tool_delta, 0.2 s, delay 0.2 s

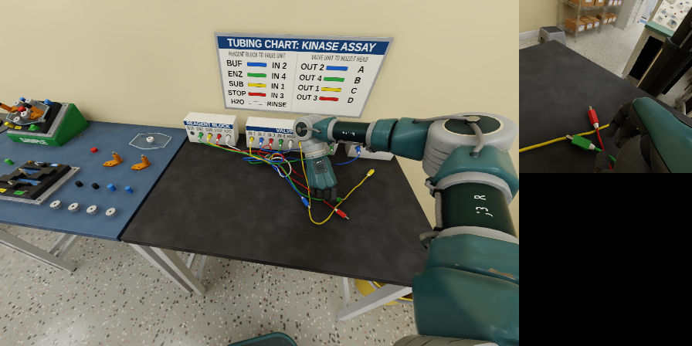R 221 490 374, 31 95 -1, 3 -2 -100, 10, tips 17 29 106, 17 65 108, 6 44 74, -10 40 66, -22 39 59. Base. Head -12 46. Camera 524, 0 72 69, 100 0 0

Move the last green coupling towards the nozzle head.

R515500536491500492499t500500499i499500501m500500500r500500500l500500500 B500500500
